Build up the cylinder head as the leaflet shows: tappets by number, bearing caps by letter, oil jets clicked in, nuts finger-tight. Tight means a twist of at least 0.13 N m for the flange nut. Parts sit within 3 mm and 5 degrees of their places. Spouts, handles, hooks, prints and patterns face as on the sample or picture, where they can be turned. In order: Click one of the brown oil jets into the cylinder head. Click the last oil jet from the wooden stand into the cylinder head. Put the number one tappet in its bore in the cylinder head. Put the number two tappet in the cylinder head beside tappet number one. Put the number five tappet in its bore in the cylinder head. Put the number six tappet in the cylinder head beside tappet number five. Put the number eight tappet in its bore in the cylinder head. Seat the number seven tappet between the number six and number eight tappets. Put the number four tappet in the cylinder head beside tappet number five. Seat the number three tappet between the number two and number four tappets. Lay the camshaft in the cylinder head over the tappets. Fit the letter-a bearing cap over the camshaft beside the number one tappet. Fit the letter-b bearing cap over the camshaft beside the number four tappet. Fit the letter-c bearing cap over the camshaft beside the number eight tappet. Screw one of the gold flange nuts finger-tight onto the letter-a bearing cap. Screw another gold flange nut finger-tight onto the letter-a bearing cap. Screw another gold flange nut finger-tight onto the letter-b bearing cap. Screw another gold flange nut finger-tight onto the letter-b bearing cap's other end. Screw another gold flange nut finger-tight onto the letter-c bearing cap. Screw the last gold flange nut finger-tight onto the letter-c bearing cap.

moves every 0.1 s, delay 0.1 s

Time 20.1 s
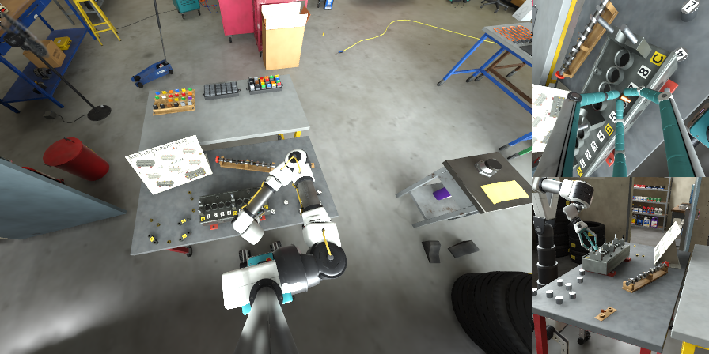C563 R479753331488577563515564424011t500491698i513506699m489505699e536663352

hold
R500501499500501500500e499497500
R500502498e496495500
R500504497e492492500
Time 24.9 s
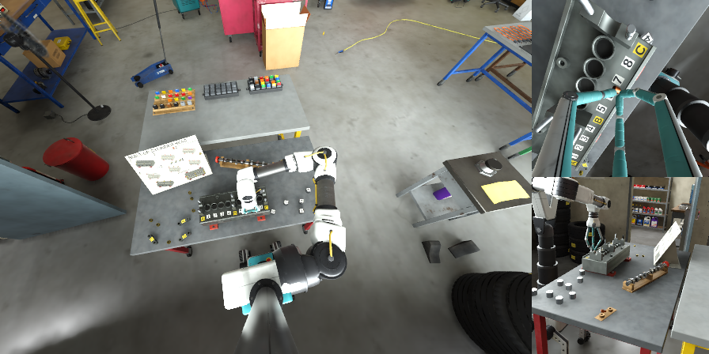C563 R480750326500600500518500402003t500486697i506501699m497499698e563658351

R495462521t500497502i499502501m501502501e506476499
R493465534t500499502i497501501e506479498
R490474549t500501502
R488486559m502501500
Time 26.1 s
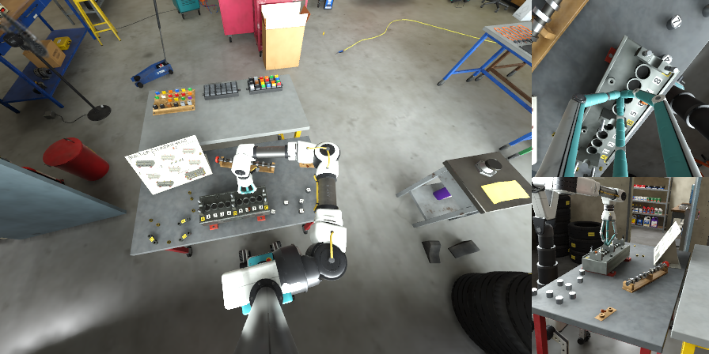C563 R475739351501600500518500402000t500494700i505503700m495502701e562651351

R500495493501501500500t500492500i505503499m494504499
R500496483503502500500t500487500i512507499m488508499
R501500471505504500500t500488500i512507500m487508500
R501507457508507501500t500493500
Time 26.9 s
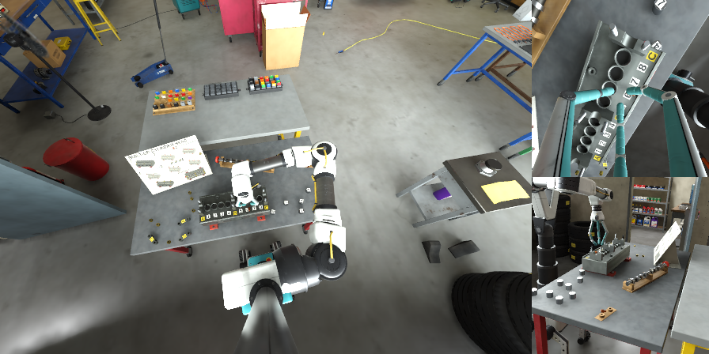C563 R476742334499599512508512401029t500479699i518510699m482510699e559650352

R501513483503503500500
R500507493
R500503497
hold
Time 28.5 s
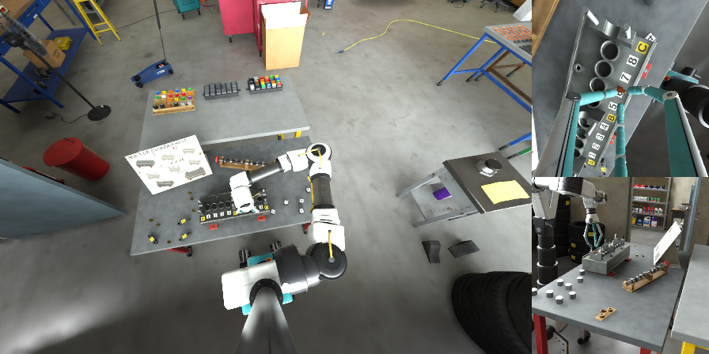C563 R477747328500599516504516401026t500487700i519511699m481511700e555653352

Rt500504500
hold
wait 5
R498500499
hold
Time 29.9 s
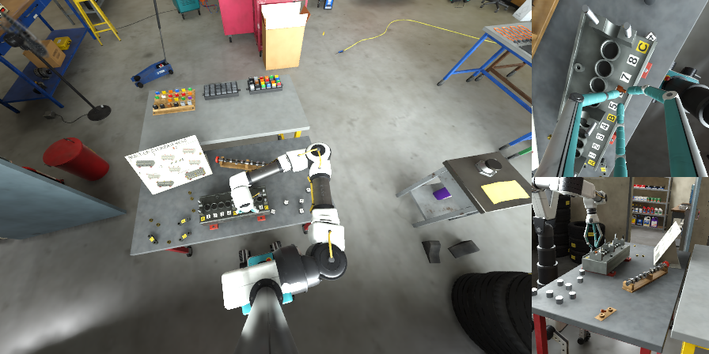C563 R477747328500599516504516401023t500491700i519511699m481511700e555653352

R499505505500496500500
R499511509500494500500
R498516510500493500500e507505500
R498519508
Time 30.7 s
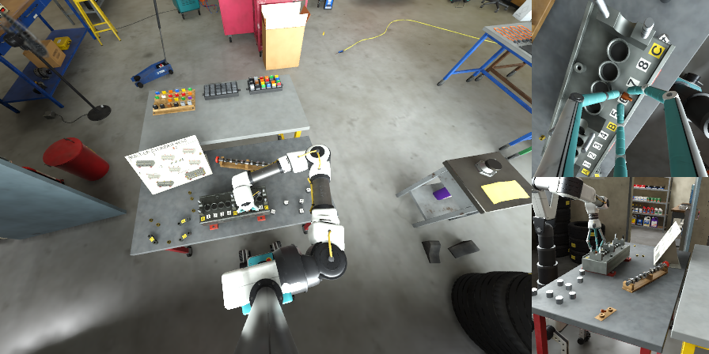C563 R476755333498599516512516402023t500491700i519511699m481511700e556656352

hold
hold
R500501500500500500500i497499501m503498501
hold
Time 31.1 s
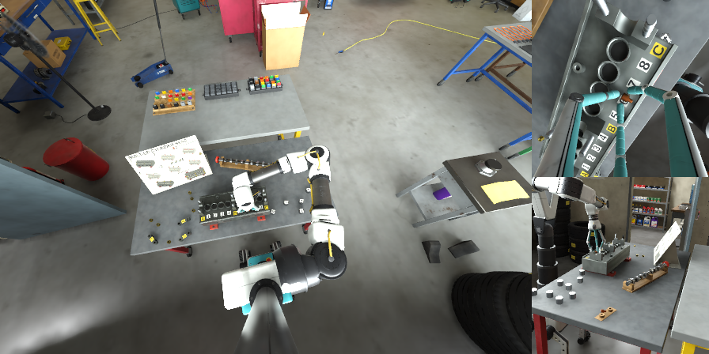C563 R476756333498599516513516402022t500491700i520511699m481511699e556657352

hold
Ri500500501m499501501
Ri502501501m498502501
Ri503501501m496502501
R499501499
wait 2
R499500499i502501501
R499499499
hold
Rm500500501
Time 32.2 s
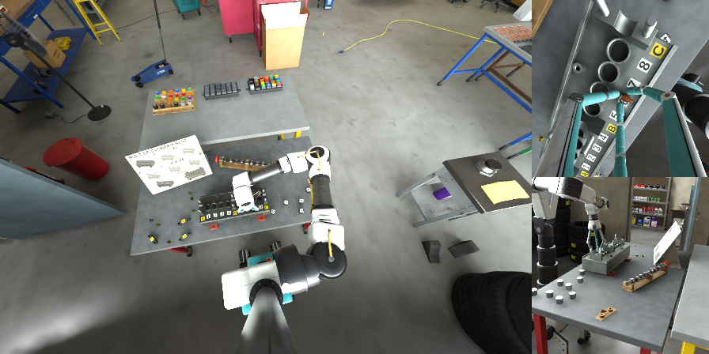C563 R476756333498599516513516402020t500491700i518510700m482510700e556657352

Ri501500500m502499500
Rm503499500
hold
Ri501500500
Ri498499501m502499501
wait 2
Ri499501500m500501500
Ri501501500
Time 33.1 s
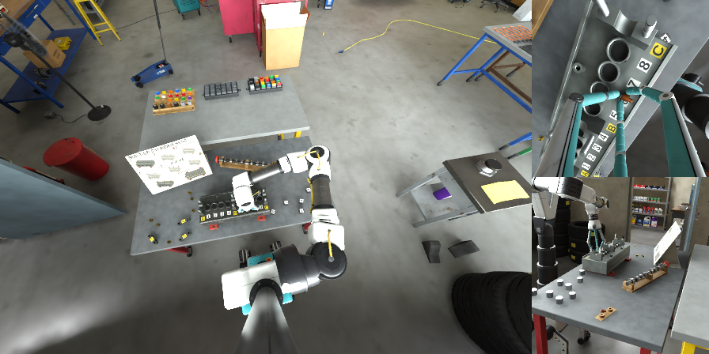C563 R476756333498599516513516402017t500491700i517509701m485508701e556657352

Rm499501501
Ri502501501
Rm498500501
hold
hold
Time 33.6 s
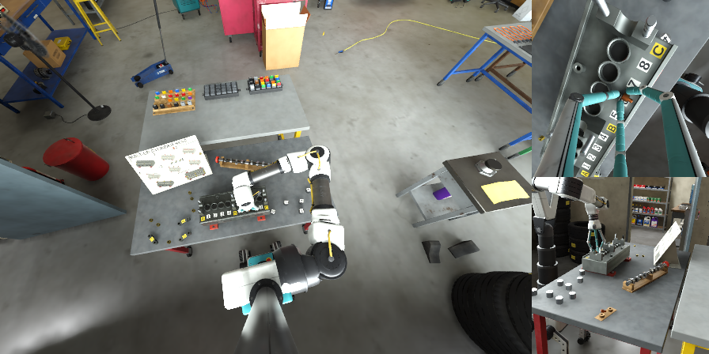C563 R476756333498599516513516402017t500491700i517509701m485508701e556657352

Ri502502499m498501499
Rm498502499
hold
Ri500501499m499502499
Rm499502499
Ri499500500m498502500
Ri499499500m499500500
hold
Ri500499500m500499500
hold
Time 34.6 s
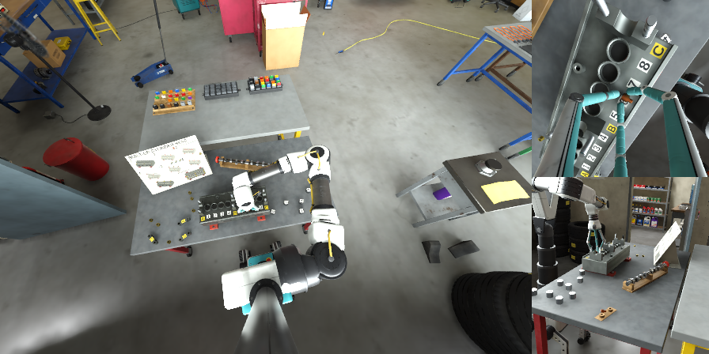C563 R476756333498599516513516402020t500491700i517510699m483510699e556657352

hold
Rt500505500i496498500m504498500
hold
Rt500505500i496498500m504498500
Ri496498500m504497500
Ri496498500m504497500
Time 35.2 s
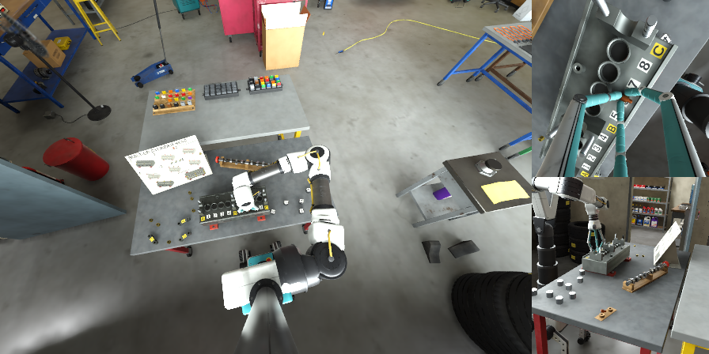C563 R476756333498599516513516402010t500497700i514508699m487508699e556657352

Ri500499500m500499500
Rt500505498i495497498m505498498
Rt500508496i491495496m509496496
Rt500507497i491496497
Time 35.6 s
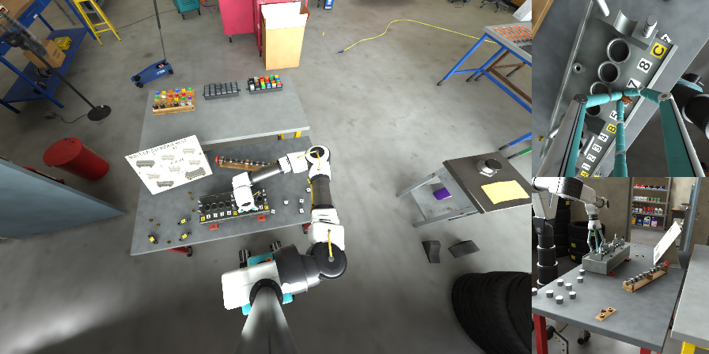C563 R476756333498599516513516402007t500498699i512507699m488507699e556657352

Rm509495497
Ri491496497
hold
hold
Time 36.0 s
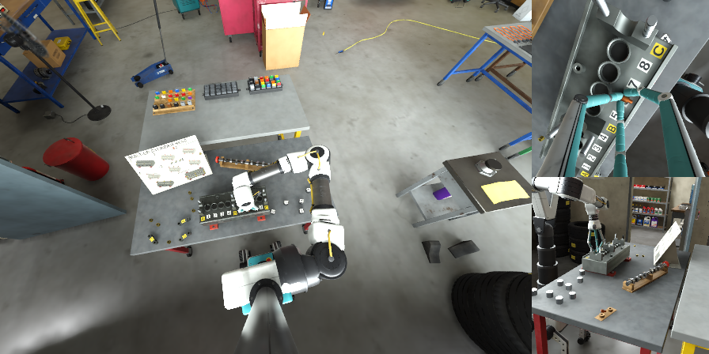C563 R476756333498599516513516402005t500499699i512506699m489506699e556657352

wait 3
Rt500498499i502501499m498501499
hold
hold
Rt500496501i504502501m497502500
Rt500497501i502502501m496503501
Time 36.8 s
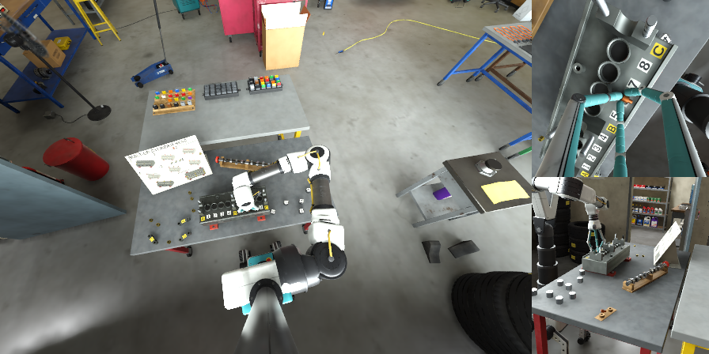C563 R476756333498599516513516402010t500497698i514507698m487507698e556657352

Rt500496501i502501501
Rt500496501i501501501m498501501
Rt500496501
hold
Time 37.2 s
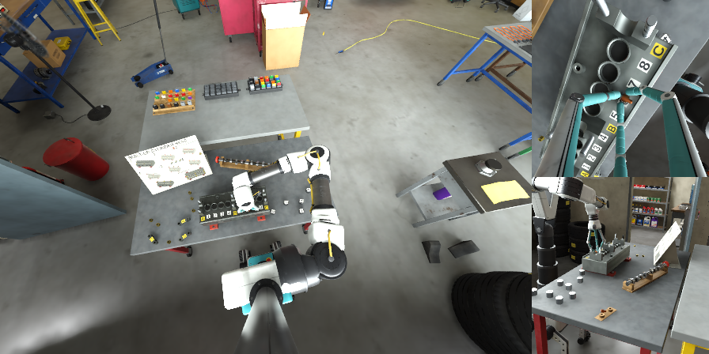C563 R476756333498599516513516402018t500493699i516509699m483510699e556657352

Rt500498500
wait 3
R500499498
R500500497
hold
hold
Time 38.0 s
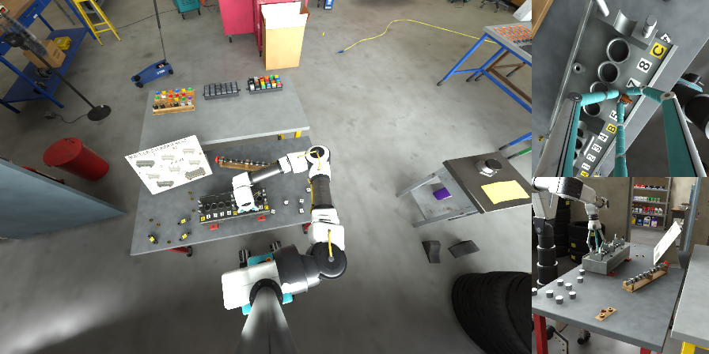C563 R476756333498599516513516402021t500489699i517510700m482510699e556657352

Ri501501500
Ri501502500
Ri501503499
Ri501503500
Rt500504500i496498500m504498500
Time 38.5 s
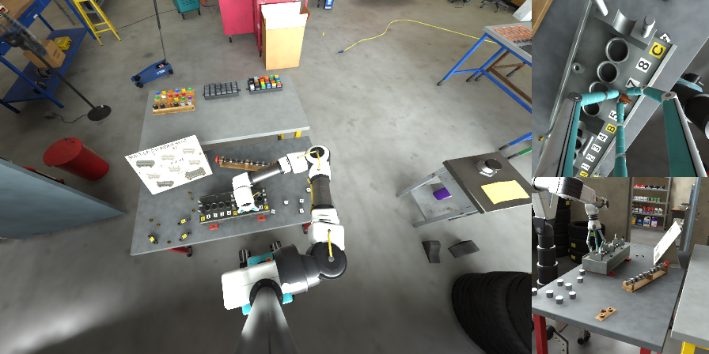C563 R476756333498599516513516402021t500489699i517511699m483509699e556657352

Ri498497500
Rt500504500i497497500m504498500
Rt500504500i497498500m504498500
Rt500504500m504498500
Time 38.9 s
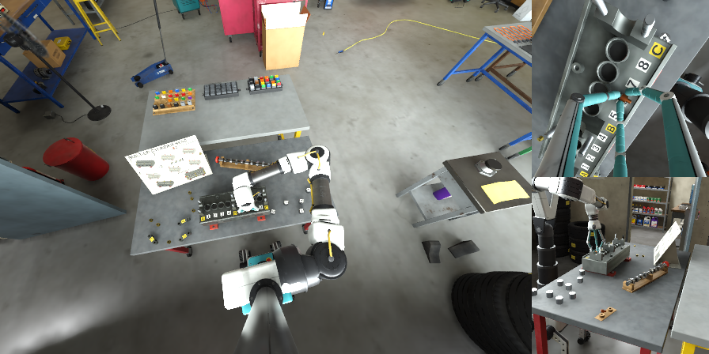C563 R476756332498599516513516402013t500494699i515508699m487507699e556657352

Ri497498500m504498500
Rm502499499
Rt500505497i493496497m507496497
Rt500506497i491495497m509496497
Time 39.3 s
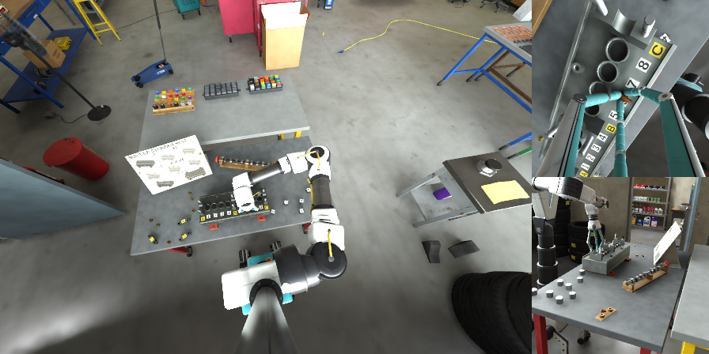C563 R476756332498599516513516402009t500496700i513507700m488506699e556657352

Rt500507497i491495497m509495497
hold
hold
R500494498
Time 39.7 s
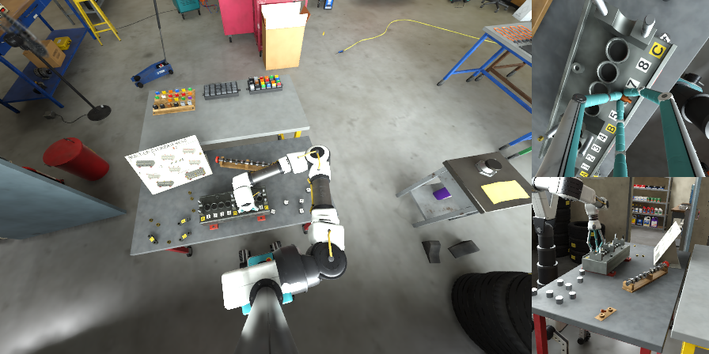C563 R476756333498599516513516402007t500497698i512507699m489506699e556657352

R500488498501500500500m509496497
R500481497506499501500
R502477495512499502500
R504476491523498504500
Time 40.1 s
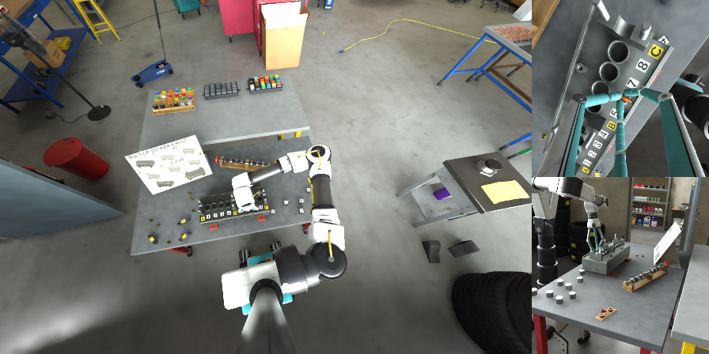C563 R477752332497598519513519403006t500498698i512507699m489506699e556655352

R506479488532497505500t500504499i491496497
R506491487538497505500e439495500
R505503487539497506500e423511496
R503513489533498506500e420519490
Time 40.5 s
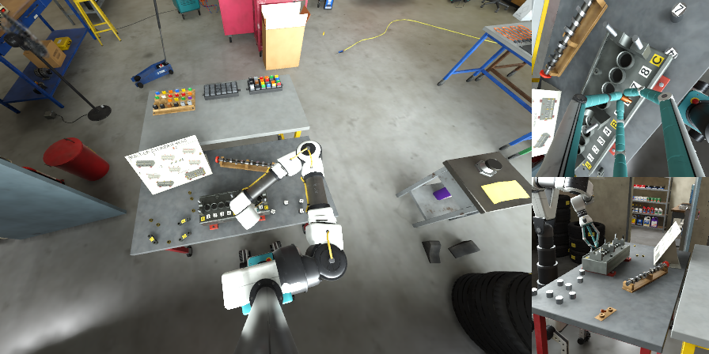C563 R478746332492585551514552416006t500498699i512507699m489506699e545650353

R501517491525498505500e429518487
R500517495515499503500e454516489
R500515497508500501500e474513493
hold
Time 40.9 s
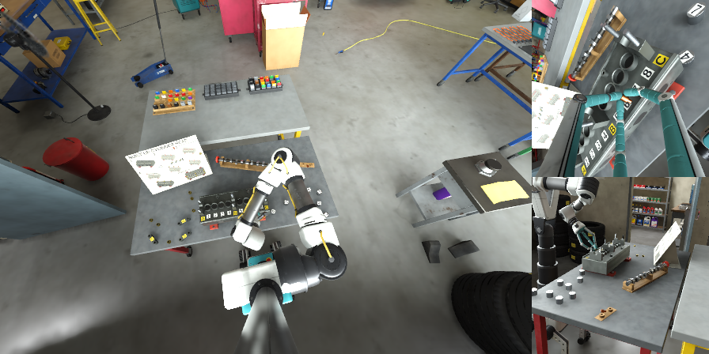C563 R479751331486568572512573433006t500498699i512507699m489506699e522656349

R501504499
R500501499
hold
Ri490496497m510497497
hold
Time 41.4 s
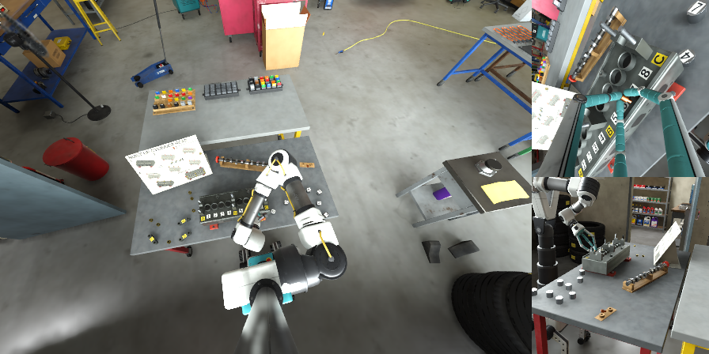C563 R480752331486567573512575434006t500498699i512507699m489506699e519658348

Rt500498499i494498498m506498498
hold
hold
Rt500498499
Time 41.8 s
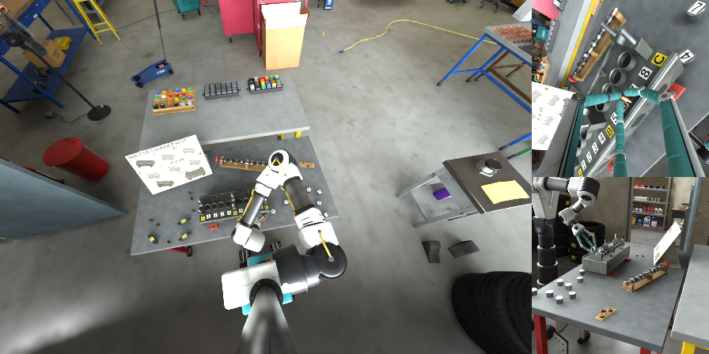C563 R480752331486567573512574434008t500496698i512507699m489505699e519658348

hold
Rt500497500i495499498m505499498
hold
hold
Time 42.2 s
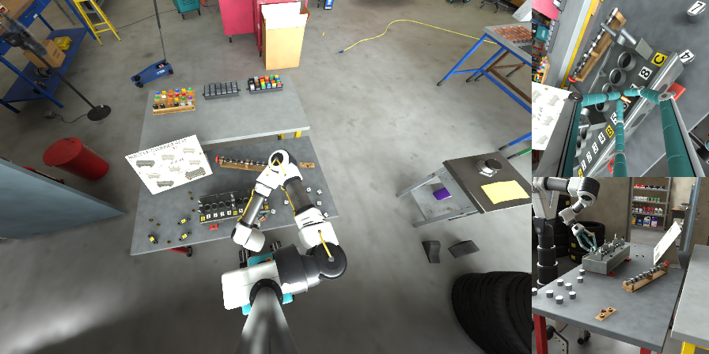C563 R480752331486567573512574434009t500493697i512506699m489505699e519658348

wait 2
R499500498
R500501497
R500502495
R500502494
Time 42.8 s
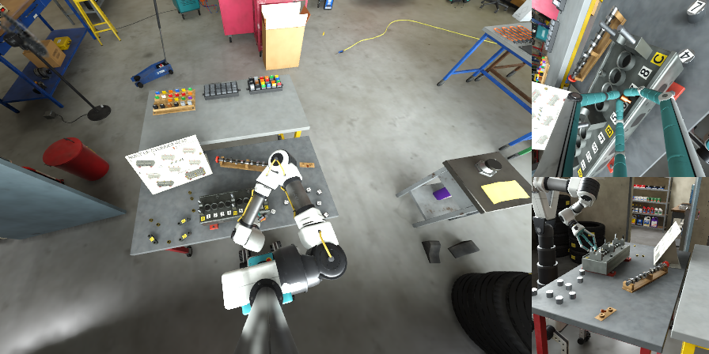C563 R480753331486567573512574434010t500492698i513506699m489505699e519659348

R500501493498500499500
R500499494495500499500
R500496496490500498500
R500495499486500497500
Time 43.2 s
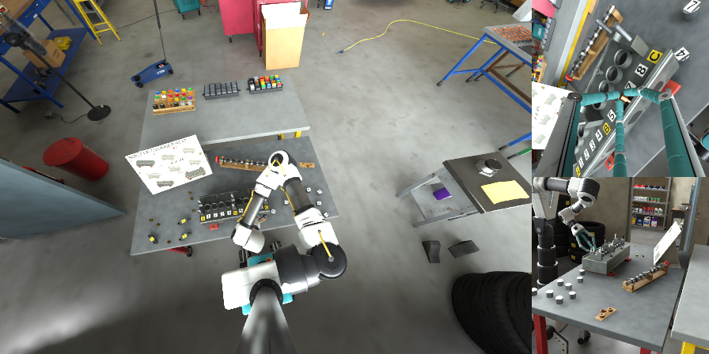C563 R480753329487569571513572432010t500492698i513506699m489505699e519659348

R500494500481500496500
R500494500480500496500e548473510
R499495500481500497500e543475507
R498496500486499498500e533483504
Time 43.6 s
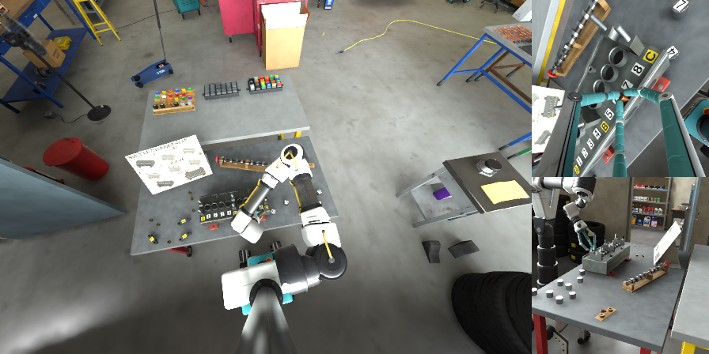C563 R480753328490582556515557419010t500492698i512506699m489504698e531653351

R498497499491499499500e522490503
hold
hold
hold
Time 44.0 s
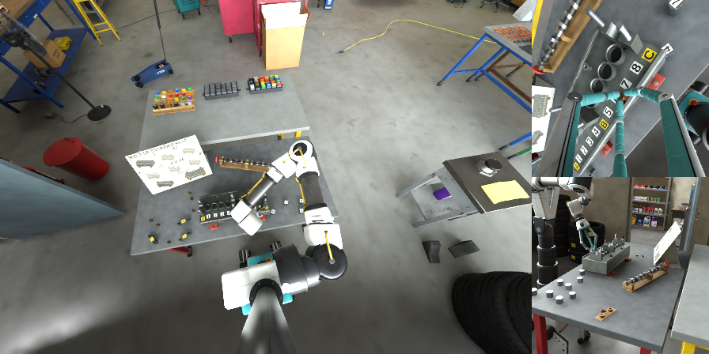C563 R480753328491588547517548414010t500492698i513506699m489504699e539648352

hold
hold
hold
Rt500498499
hold
